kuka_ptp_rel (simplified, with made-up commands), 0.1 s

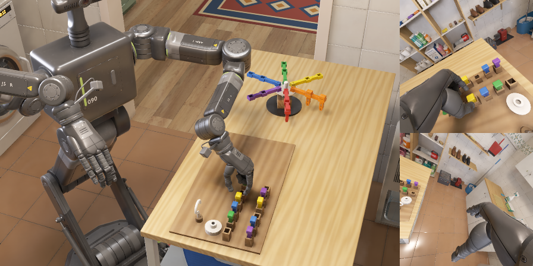R joints -14 135 31 114 107 -55 49, 433 -258 377, 0 0 -100, 100 0 0, 96, tips 15 -12 123, 21 106 124, 4 106 125, -13 107 122, -28 104 102. L joints 88 35 -102 99 47 -74 107, 546 144 96, 8 -15 -99, -88 -48 1, 18, tips 15 -24 124, 15 -70 126, 7 -43 74, -10 -40 66, -22 -39 60. Torso joints 372. Base. Camera 1416 -774 1352, -58 51 -63, 68 73 -3

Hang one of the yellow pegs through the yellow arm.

L: PTP_REL {A1 -0.37, A2 0.12, A3 -0.09, A4 -0.07, A5 -0.47, A6 0.58, A7 0.03}
L: GRIP(16.8)
L: SET_thumb({thumb_x -0.1, thumb_y -1.5, thumb_z 0.0})
L: SET_index({index_x 0.1, index_y 2.4, index_z -0.5})
